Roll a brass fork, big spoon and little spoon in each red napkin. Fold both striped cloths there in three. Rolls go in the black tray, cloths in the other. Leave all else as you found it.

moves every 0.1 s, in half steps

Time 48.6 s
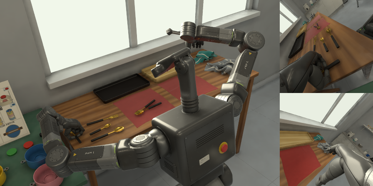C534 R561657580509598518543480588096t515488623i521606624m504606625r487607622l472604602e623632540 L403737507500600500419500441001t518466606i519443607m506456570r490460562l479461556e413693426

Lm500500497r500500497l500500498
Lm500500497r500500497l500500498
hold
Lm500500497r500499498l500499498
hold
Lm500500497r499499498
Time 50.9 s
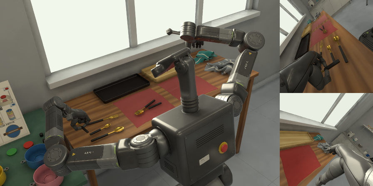C534 R561657580509598518543480588096t515488623i521606624m504606625r487607622l472604602e623632540 L412724511500600500426500433002t518466606i519443608m506455563r490457556l478459551e412690425

L566492532500470500500e499494496
L566498532500468500500
L566498532500468500500
L568498530501468499500
L569498532501468499500
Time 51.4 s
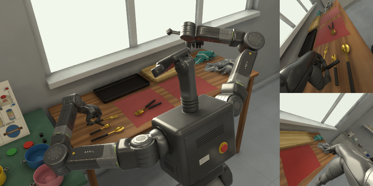C534 R561657580509598518543480588096t515488623i521606624m504606625r487607622l472604602e623632540 L430723520500600499448499415002t518466606i519443608m506455563r490457556l478459551e412689425

L568498533501468499500
L568498533500468500500
L566498532501468501500
L568496533501468501500
L566498532500468500500e507494550
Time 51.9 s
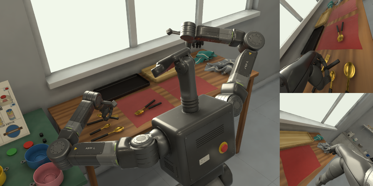C534 R561657580509598518543480588096t515488623i521606624m504606625r487607622l472604602e623632540 L446723528499600500473500404002t518466606i519443608m506455563r490457556l478459551e413690433

L568498530500468500500
L565498530500468500500
L566498532501468499500
L566498532501468499500
L566498532501468501500
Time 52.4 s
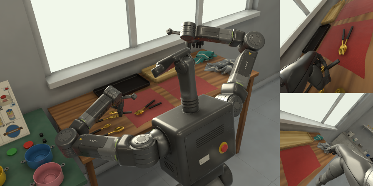C534 R561657580509598518543480588096t515488623i521606624m504606625r487607622l472604602e623633540 L463723537500600500500500400002t518466606i519443608m506455563r490457556l478459551e418689449

L566498532500468500500
L566498532500468500500
L566498532500468500500e547494579
L568498530501468501500e554492581
L565498530501468501500e558492577
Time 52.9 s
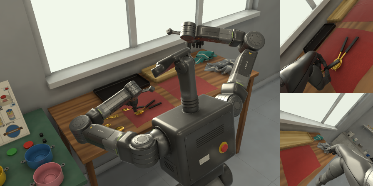C534 R561657580509598518543480588096t515488623i521606624m504606625r487607622l472604602e623633540 L480723545500600499528500404002t518466606i519443608m506455563r490457556l478459551e428689469

L566500532500468500500
L565502533500470500500
L565504533500474500500
L561510531500482500500
L561514531500486500500
